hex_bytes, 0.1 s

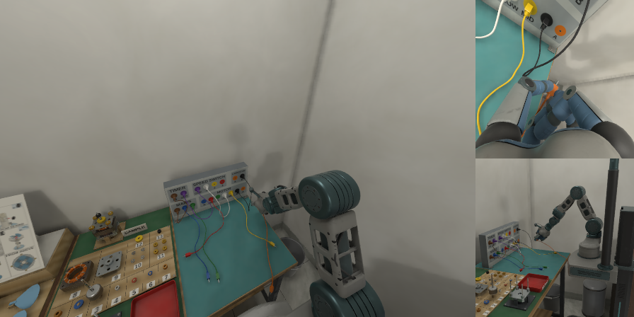R 127 660 635, -10 71 70, 99 0 14, 7, tips 0 -16 158, -23 0 94, 0 9 157, 17 0 122. Base. Camera 762, 0 51 86, 100 0 0

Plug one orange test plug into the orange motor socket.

81B7FB81A800800800FFF800800800800800800800800800800800800800800800
